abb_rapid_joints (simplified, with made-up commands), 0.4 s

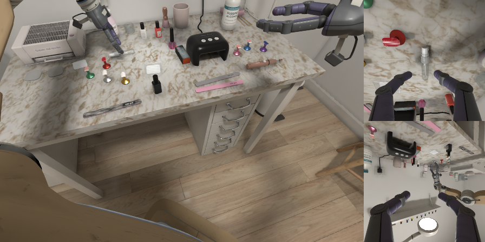R joints 109 26 -96 83 -14 24 6, 534 48 250, 20 94 -28, -98 21 1, 60, tips 0 -39 146, 0 38 147. L joints -60 142 13 40 -23 63 -6, 550 544 46, 24 -18 -95, 67 75 2, 46, tips 0 28 146, 0 -34 147. Torso joints 312. Camera 113 36 409, 52 27 -81, 47 -88 0
T_ROB_R: MoveAbsJ [108.9,25.6,-95.6,82.8,-14.1,23.7,6.3], v10, fine, tool0;
T_ROB_R: g_MoveTo 59.8;
T_ROB_R: Set_thumb [0.0,-38.7,146.4];
T_ROB_R: Set_index [0.0,37.7,146.8];
T_ROB_L: MoveAbsJ [-59.5,142.2,12.7,39.6,-23.2,63.2,-5.5], v10, fine, tool0;
T_ROB_L: g_MoveTo 45.9;
T_ROB_L: Set_thumb [0.0,28.4,146.5];
T_ROB_L: Set_index [0.0,-34.2,146.7];
Set_torso [311.7];

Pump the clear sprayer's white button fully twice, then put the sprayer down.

T_ROB_R: MoveAbsJ [108.9,25.6,-95.6,82.7,-14.1,23.7,6.3], v10, fine, tool0;
T_ROB_R: g_MoveTo 59.9;
T_ROB_R: Set_thumb [0.0,-38.9,146.4];
T_ROB_R: Set_index [0.0,38.1,146.8];
T_ROB_L: MoveAbsJ [-43.0,142.7,3.8,48.0,-29.0,67.7,-9.0], v300, fine, tool0;
T_ROB_L: g_MoveTo 49.5;
T_ROB_L: Set_thumb [0.0,33.3,146.4];
T_ROB_L: Set_index [0.0,-32.9,146.7];
